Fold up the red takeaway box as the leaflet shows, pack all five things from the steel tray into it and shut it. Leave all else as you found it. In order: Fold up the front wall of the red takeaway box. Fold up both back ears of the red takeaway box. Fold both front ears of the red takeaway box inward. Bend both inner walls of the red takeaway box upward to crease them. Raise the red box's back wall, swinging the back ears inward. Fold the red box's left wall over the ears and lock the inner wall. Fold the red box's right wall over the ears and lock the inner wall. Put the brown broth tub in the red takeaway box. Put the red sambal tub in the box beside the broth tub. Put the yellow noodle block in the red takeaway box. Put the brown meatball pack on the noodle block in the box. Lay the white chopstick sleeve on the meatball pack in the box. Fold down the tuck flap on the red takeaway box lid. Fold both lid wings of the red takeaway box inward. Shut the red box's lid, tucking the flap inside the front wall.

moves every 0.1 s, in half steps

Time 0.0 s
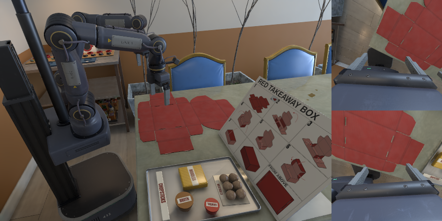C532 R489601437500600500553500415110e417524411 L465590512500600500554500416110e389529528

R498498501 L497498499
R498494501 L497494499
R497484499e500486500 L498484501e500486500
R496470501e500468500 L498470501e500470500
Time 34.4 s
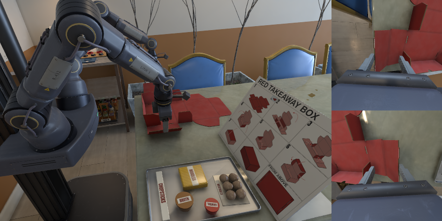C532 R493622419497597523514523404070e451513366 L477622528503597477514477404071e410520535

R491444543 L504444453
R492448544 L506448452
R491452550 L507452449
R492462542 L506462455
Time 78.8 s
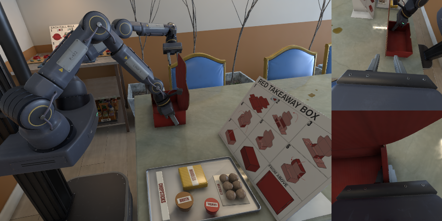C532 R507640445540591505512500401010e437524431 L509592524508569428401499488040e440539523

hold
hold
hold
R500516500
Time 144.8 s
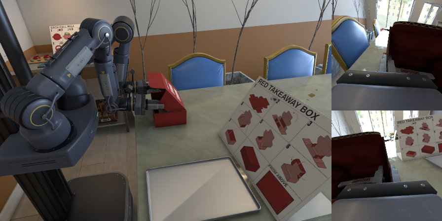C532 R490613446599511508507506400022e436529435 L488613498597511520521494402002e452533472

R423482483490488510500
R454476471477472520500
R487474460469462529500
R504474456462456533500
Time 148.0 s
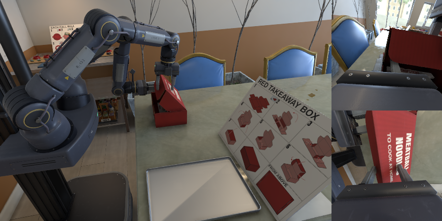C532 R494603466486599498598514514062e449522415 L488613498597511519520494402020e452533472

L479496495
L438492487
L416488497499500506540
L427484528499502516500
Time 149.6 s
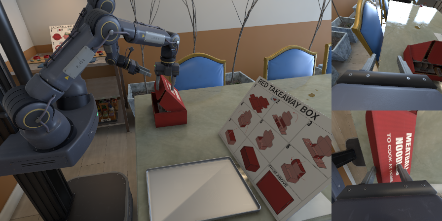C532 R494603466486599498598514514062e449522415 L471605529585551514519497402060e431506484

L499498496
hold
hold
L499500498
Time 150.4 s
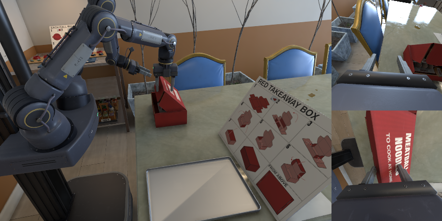C532 R494605466491600499599509515062e447519414 L472605528585551514519497402060e431507484

R477536491507500457500
R478538493506500455500
R481538494507500457500
R484538494506500459509
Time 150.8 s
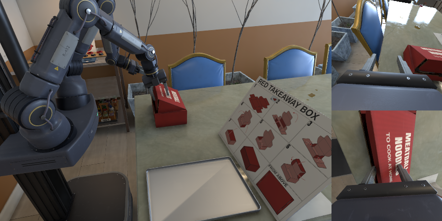C532 R489613465524597504596476514062e433509416 L471605528585551514519497402060e431507484

R482528495502500489500
R479522495496500519500
R481522494494500538500
R484524494494500545500
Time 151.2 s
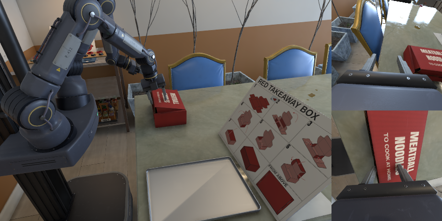C532 R485619464515599502598485514069e435511417 L472605528585551514519497402060e431507484

R491522497494500538500
R496522498496500527500
R497516499499500516500
hold
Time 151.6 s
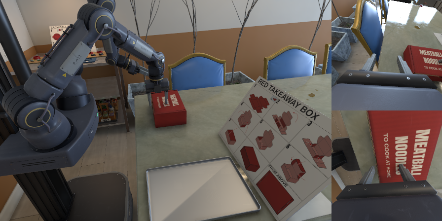C532 R485623464499600500599501514071e445518415 L472605528585551514519497402060e431506484

hold
hold
R493464493499500503539
R488430482
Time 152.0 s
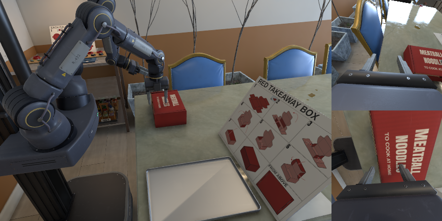C532 R484620464498600500599502514071e444516414 L472605528585551514519497402060e431507484

R487420456
R489430430
R491436419
R490436415
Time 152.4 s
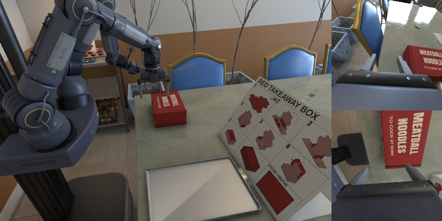C532 R482604451498600500599502514110e438505401 L471605528585551514518497402060e431506484

R487436414
R489440420
R492464450500500500500
R496488483
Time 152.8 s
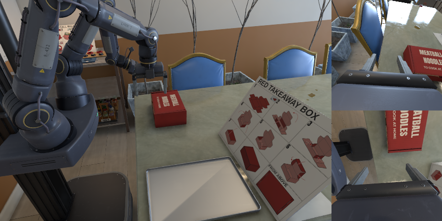C532 R480593435498600501599502515110e432497387 L471605528585551514519497402060e431506484

hold
hold
hold
hold
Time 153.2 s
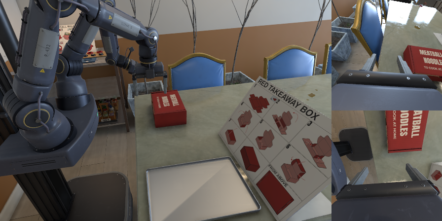C532 R480593436498600500599502515110e432497387 L471605528585551514519497402060e431506484

hold
hold
L497498499
hold
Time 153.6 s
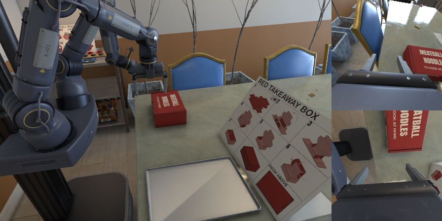C532 R480593436498600500599502515110e432497387 L471605528585551514519497402060e431506484

hold
hold
hold
hold
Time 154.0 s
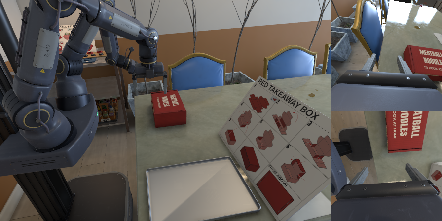C532 R480593436498600500599502515110e432497387 L471605528585551514519497402060e431506484

hold
hold
hold
hold
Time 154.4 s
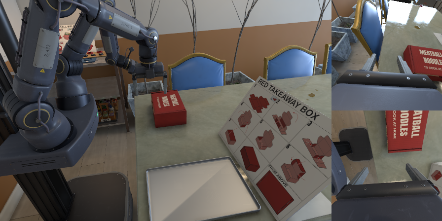C532 R480593436498600500599502515110e432497387 L471605528585551514519497402060e431506484

hold
hold
hold
hold
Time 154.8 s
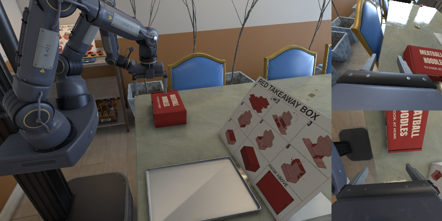C532 R480593436498600500599502515110e432497387 L471605528585551514519497402060e431506484

hold
hold
hold
hold
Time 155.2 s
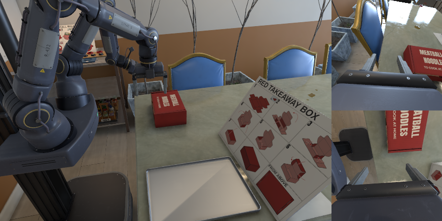C532 R480593436498600500599502515110e432497387 L471605528585551514519497402060e431506484

done
